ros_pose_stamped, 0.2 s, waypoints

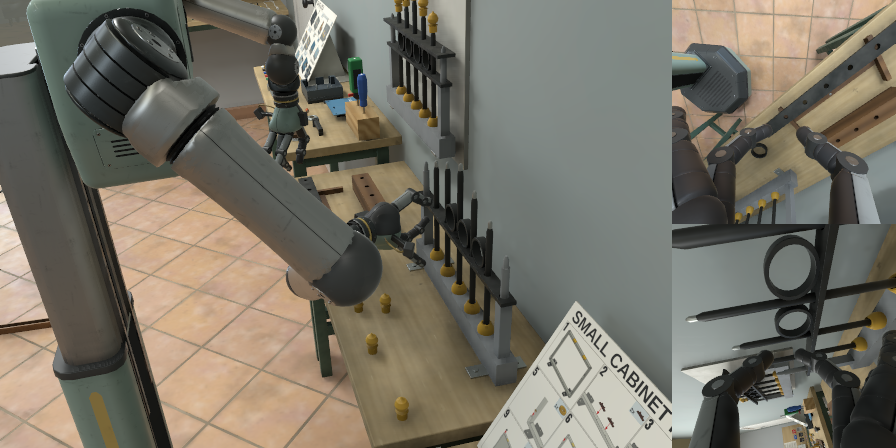R 527 81 1011, 90 43 -11, -13 3 -99, 24, tips 0 -21 145, 23 103 129, 0 20 146, -23 101 131. L 320 465 1001, 0 1 -100, 71 71 0, 27, tips 0 24 145, 23 -102 129, 0 -22 147, -23 -102 129. Base. Camera 178 -1009 1618, 14 87 -48, 98 -20 -8
right_pose: {position: {x: 0.5273, y: 0.0806, z: 1.0110}, orientation: {x: -0.614, y: 0.422, z: -0.331, w: 0.579}}
right_gripper: {position: 0.0237}
right_thumb: {thumb_x: 0.0000, thumb_y: -0.0213, thumb_z: 0.1450}
right_index: {index_x: 0.0230, index_y: 0.1028, index_z: 0.1288}
right_middle: {middle_x: 0.0000, middle_y: 0.0200, middle_z: 0.1463}
right_ring: {ring_x: -0.0230, ring_y: 0.1010, ring_z: 0.1307}
left_pose: {position: {x: 0.3201, y: 0.4653, z: 1.0006}, orientation: {x: -0.384, y: -0.923, z: -0.003, w: 0.001}}
left_gripper: {position: 0.0273}
left_thumb: {thumb_x: 0.0000, thumb_y: 0.0235, thumb_z: 0.1450}
left_index: {index_x: 0.0230, index_y: -0.1025, index_z: 0.1291}
left_middle: {middle_x: 0.0000, middle_y: -0.0215, middle_z: 0.1469}
left_ring: {ring_x: -0.0230, ring_y: -0.1024, ring_z: 0.1289}
base: {forward: 0.0000, left: 0.0000, turn_left: 0.000}

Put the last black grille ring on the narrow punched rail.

right_pose: {position: {x: 0.5243, y: 0.0812, z: 1.0112}, orientation: {x: -0.613, y: 0.421, z: -0.332, w: 0.580}}
right_thumb: {thumb_x: 0.0000, thumb_y: -0.0213, thumb_z: 0.1451}
right_index: {index_x: 0.0230, index_y: 0.1035, index_z: 0.1282}
right_middle: {middle_x: 0.0000, middle_y: 0.0194, middle_z: 0.1462}
right_ring: {ring_x: -0.0230, ring_y: 0.1025, ring_z: 0.1292}
left_pose: {position: {x: 0.3203, y: 0.4653, z: 1.0005}, orientation: {x: -0.384, y: -0.924, z: -0.003, w: 0.001}}
left_gripper: {position: 0.0275}
left_thumb: {thumb_x: 0.0000, thumb_y: 0.0237, thumb_z: 0.1451}
left_index: {index_x: 0.0230, index_y: -0.1025, index_z: 0.1290}
left_middle: {middle_x: 0.0000, middle_y: -0.0214, middle_z: 0.1470}
left_ring: {ring_x: -0.0230, ring_y: -0.1019, ring_z: 0.1294}
base: {forward: 0.0001, left: 0.0001, turn_left: 0.000}
